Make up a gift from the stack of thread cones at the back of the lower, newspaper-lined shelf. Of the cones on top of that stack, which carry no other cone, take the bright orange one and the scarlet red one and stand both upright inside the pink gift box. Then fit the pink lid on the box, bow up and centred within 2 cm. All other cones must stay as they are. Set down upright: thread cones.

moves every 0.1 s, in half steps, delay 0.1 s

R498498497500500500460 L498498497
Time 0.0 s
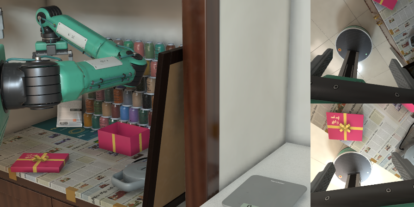C516 R405605703500600501599500514110e476590656 L362562651500600499599500514110e272520630

R496498498500508504460e502498499
R493500500501520509460e513486494
R490502504502538518468e528472484
R487504506503556527500e542466473
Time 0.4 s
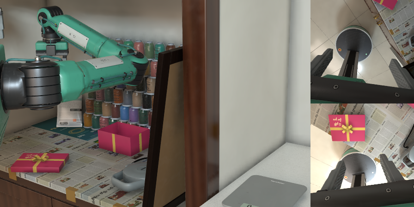C516 R404606703493600502600507500053e479587654 L362562651500600499599500514110e273520630

R486502511499568536500e541480471
R485502517492574543500
R488498522484572548500
R489488528475568554500e523544476
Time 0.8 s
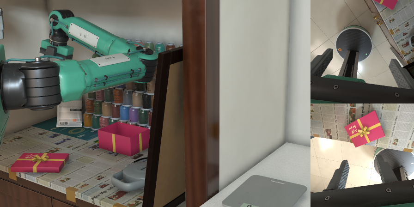C516 R402606707467594507581532451053e487587648 L362562651500600499599500514110e272520630

R495482529470562557500
R499476532467556559500
R501470535462552562500
R503466538459546566500
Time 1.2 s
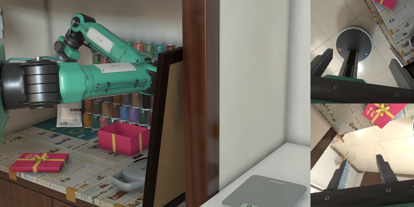C516 R402602714432573507535541416053e492595642 L362562651500600499599500514110e272520630

R504464540459542569500
R505462542457536570500
R507462541455534571500
R509464540455530571500
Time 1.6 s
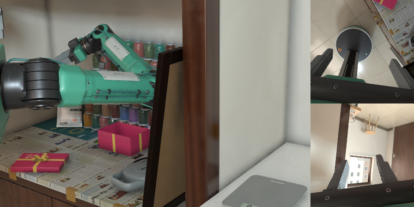C516 R403595723407534512494517402053e494605637 L362562651500600499599500514110e272520630

R510466538455528571500
R513468539454526572500
R516472537452522573500
R523474535452520573500
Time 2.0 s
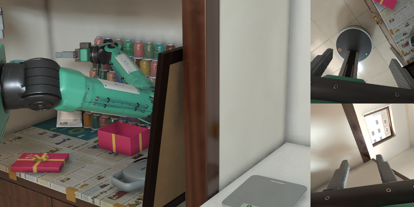C516 R407588732404490526477475406053e491618633 L362562651500600499599500514110e272520630

R528476532454520572500
R534476531455518574500
R543478527454518577500
R551480524455516578500
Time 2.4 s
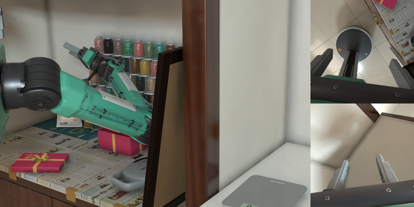C516 R415584739425455548491435424053e485634628 L362562651500600499599500514110e272520630

R561480521459516576500
R568480518460518578500
R579482512462518579500
R589486505463520580500
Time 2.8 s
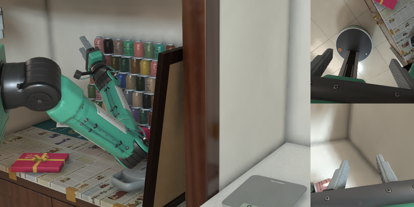C516 R431580744463440571526420446053e472651622 L362562651500600499599500514110e272520630

R599488499464524578500
R606492492464526578500
R613494484463528576500e331540525
R618500477459532574500e329510548
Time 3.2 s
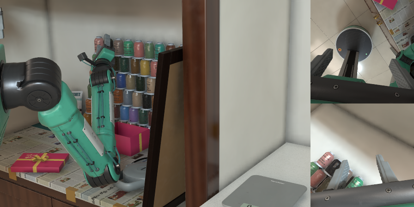C516 R454580743508454589561432459053e444663622 L362562651500600499599500514110e272520630

R622506467454534570500e349476568
R628510459450534567500e382446587
R627512454449534566500e421420600
R625512451450536567500e460400609
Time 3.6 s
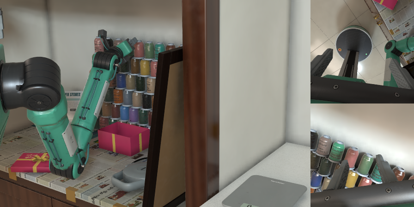C516 R480584736541499591581454463053e421655637 L362562651500600499599500514110e272520630

R618510451457540570500
R609510452467546571500
R596508460478550566500
R584506472487552558500
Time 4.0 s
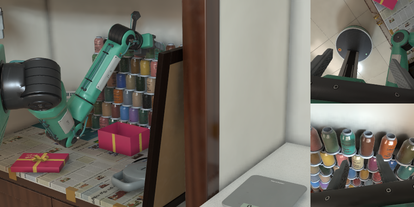C516 R503589727554545571583487446053e420633656 L362562651500600499599500514110e272520630

R568500492493542540500
R549496514496522519500
R530494517
R512494507
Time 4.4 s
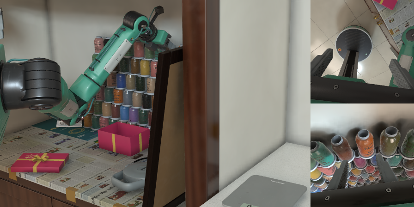C516 R514590729556558559573500431053e425622662 L362562651500600499599500514110e272520630

R502492499502500499500
hold
hold
hold
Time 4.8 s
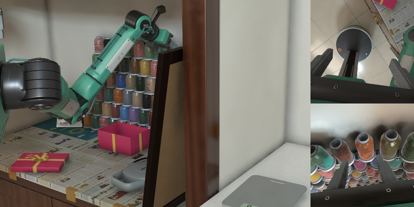C516 R514589729556558559573500431053e425621662 L362562651500600499599500514110e272520630

R498496497
R497494495
hold
hold
hold
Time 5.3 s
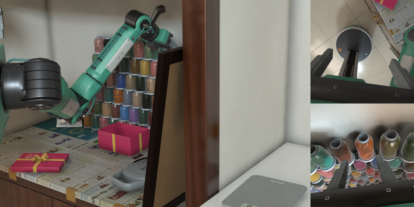C516 R514589729556558559573500431053e425621662 L362562651500600499599500514110e272520630

R500496500500500500494
R513500506
R527502513
R536504520
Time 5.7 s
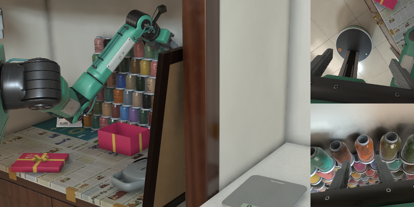C516 R517590730556558559573500431047e427620663 L362562651500600499599500514110e272520630

R534504523
R528500522
R523496521
R520494520
